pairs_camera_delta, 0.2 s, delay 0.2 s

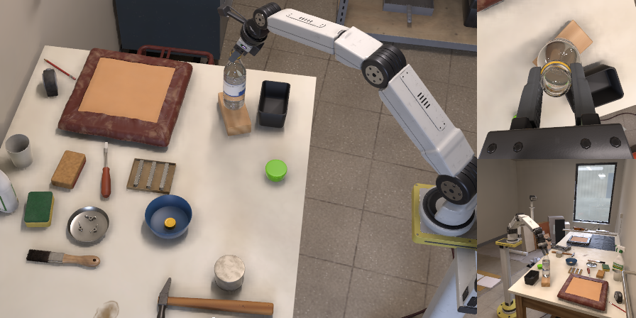R -7 -284 1924, -42 38 82, 43 -72 55, 25. Camera 1626, 2 -60 -80

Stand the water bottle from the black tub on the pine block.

position x=+1 y=+3 z=+5 rotation rx=-0.5 ry=+0.1 rz=-0.1 grip=-9
